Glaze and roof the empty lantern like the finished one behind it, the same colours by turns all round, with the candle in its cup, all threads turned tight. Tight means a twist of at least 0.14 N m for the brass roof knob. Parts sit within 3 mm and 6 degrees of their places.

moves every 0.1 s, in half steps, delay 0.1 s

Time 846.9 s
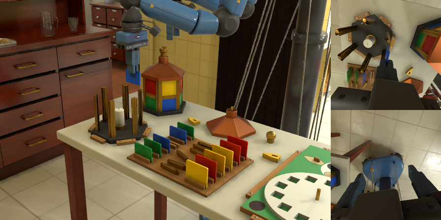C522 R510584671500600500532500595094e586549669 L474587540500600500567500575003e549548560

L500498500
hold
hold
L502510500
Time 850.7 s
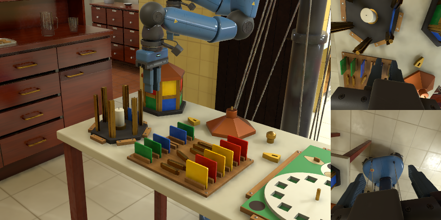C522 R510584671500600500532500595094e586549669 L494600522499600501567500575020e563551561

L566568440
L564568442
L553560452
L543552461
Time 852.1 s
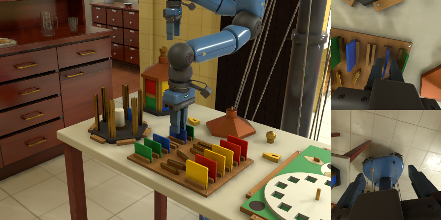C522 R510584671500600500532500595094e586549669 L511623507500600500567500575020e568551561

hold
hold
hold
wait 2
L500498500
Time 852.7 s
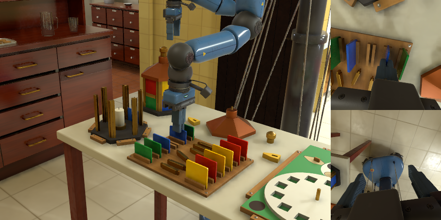C522 R510584671500600500532500595094e586549669 L511623507500600500567500575003e568551561

L500486500
L500466500
L494442502500496498500
L480420503500490498500
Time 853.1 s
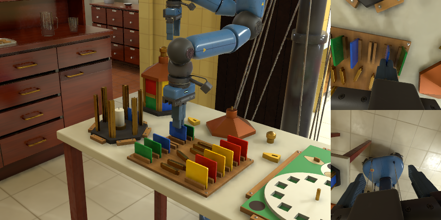C522 R510584671500600500532500595094e586549669 L510618507500600500566500575003e568551562

L464416505500482500500
L452426507500472500500
L448440507500466500500
L450452507500464500500
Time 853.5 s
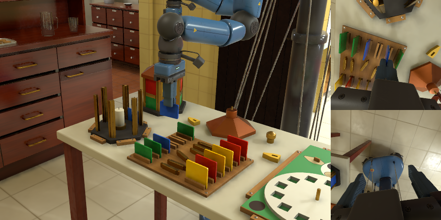C522 R510584671500600500532500595094e586549669 L501599508500600499550500587003e563551558

L456460505500464500500
L460464505502464500500
L460466505502464502500
L460470507500466502500
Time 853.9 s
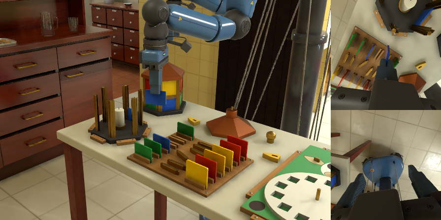C522 R510584671500600500532500595094e586549669 L491591509500600500524500597003e555549554

L460476507500466500500
L460482505500464500500
L458488505500464500500
L456492507500466500500
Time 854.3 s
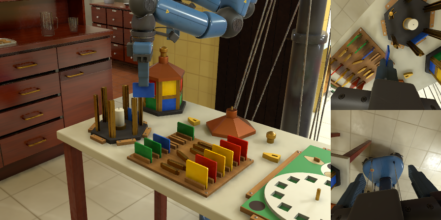C522 R510584671500600500532500595094e586549669 L482587511500600500498500600003e548547551

L454494507500466500500
L452498507500466502500
L456500505500472502500
L464502505500480500500
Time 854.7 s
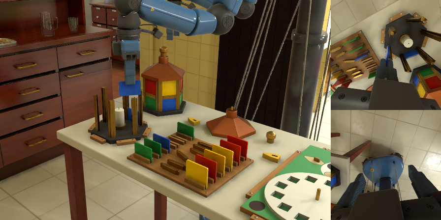C522 R510584671500600500532500595094e586549669 L472587512500600500474500596003e541544549

L476502503500488500500
L490500502
hold
hold
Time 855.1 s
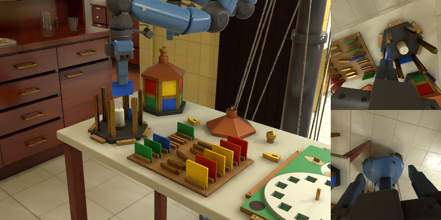C522 R510584671500600500532500595094e586549669 L469587513500600500468500595003e538543548

hold
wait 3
L502508500
L502518500
L502520500
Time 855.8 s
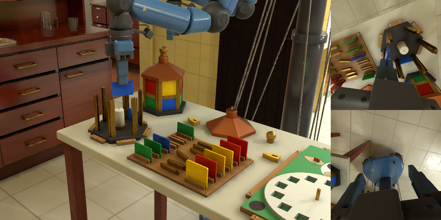C522 R510584671500600500532500595094e586549669 L469588513500600500469500595003e539543549

L500522500
L500542500
L500564500
L500578500
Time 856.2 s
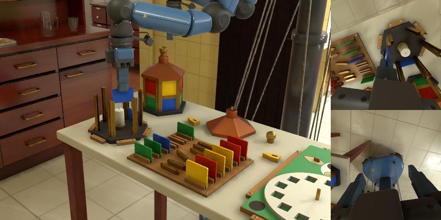C522 R510584671500600500532500595094e586549669 L469596513500600500469500595003e540544549

L500586500
L502586500
L502576500
L500554500
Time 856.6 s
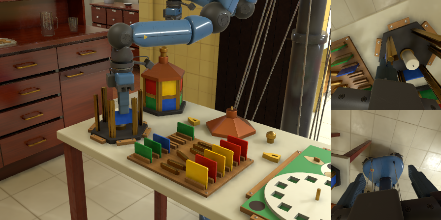C522 R510584671500600500532500595094e586549669 L469615513500600500469500595003e539543549

L500530500
L500512500
hold
hold
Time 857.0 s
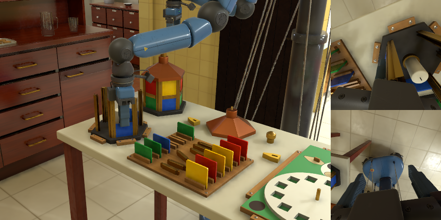C522 R510584671500600500532500595094e586549669 L469621513500600500469500595003e538543548

L502500502500500500517
hold
hold
hold
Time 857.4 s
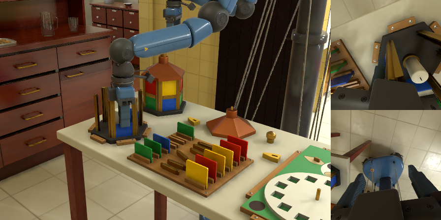C522 R510584671500600500532500595094e586549669 L469621513500600500469500595017e538543548

L500494500
L500474498
L500448498
L500420500
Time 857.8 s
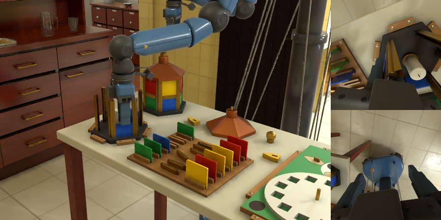C522 R510584671500600500532500595094e586549669 L469616513500600500469500595020e539543549

L500402500
L504400496500504500500
L510412490500508500500
L519452479500518498500
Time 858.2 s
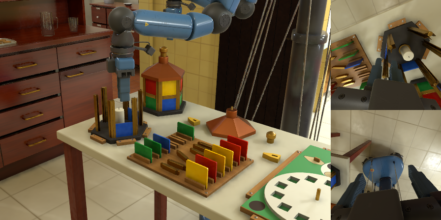C522 R510584671500600500532500595094e586549669 L470595512499600499471500596020e541544549

L527492467502528498500
L529516463502534500500
L529526467500536500500
L527530471498538500500
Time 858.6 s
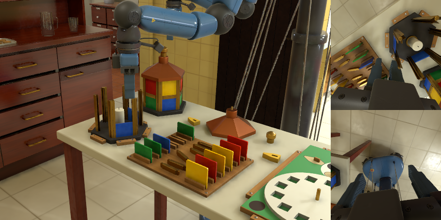C522 R510584671500600500532500595094e586549669 L476597504500600500495500600020e543545547

L525530471500538500500
L525530473500538500500
L523530473498538500500
L525534473498538500500
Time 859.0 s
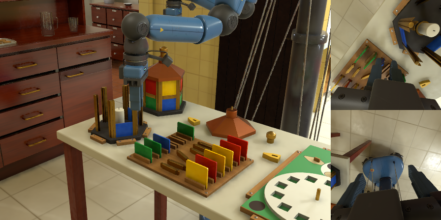C522 R510584671500600500532500595094e586549669 L481603498500600500524500597020e545545546

L523534471500538500500
L525536471500538500500
L527538469500538500500
L531546467500536500500
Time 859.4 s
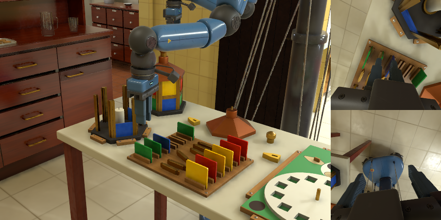C522 R510584671500600500532500595094e586549669 L487612492500600500551500586020e547545544

L529550465500532500500
L523548473498524500500
L515538482498514500500
L506520492
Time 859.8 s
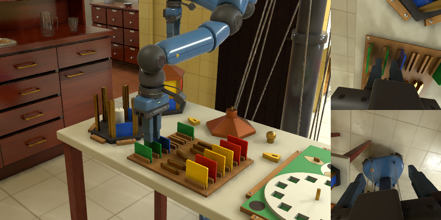C522 R510584671500600500532500595094e586549669 L492622486500600500566500575020e547544540

L502506498
hold
hold
L500498500500500500480
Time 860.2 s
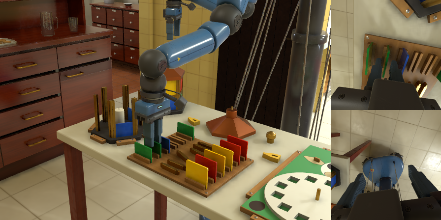C522 R510584671500600500532500595094e586549669 L492623485500600500566500575020e547544540

hold
hold
hold
hold
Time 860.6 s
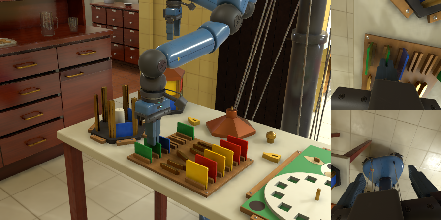C522 R510584671500600500532500595094e586549669 L492623485500600500566500575003e547544540

hold
L500494500
L500474500
L498450504
L486426514
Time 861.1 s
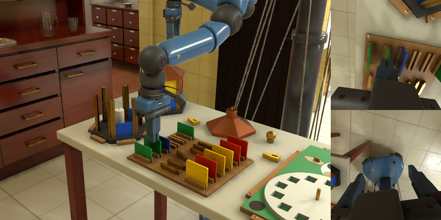C522 R510584671500600500532500595094e586549669 L492619485500600500566500575003e547544541

L471410523
L457410535
L445418542
L437424548
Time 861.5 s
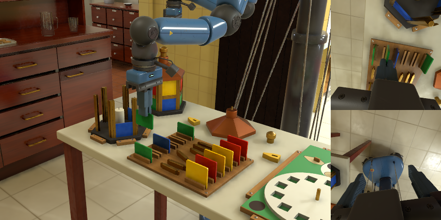C522 R510584671500600500532500595094e586549669 L483598493500600499566500575003e545544543

L433430550
L426448556
L420464562
L420482564
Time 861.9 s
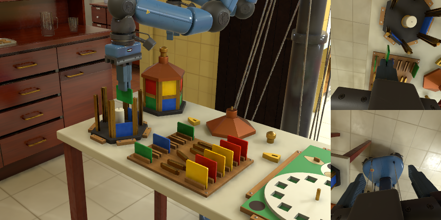C522 R510584671500600500532500595094e586549669 L467587505500600500566500575003e535541544

L422496560
L441504546
L461504531
L482504515
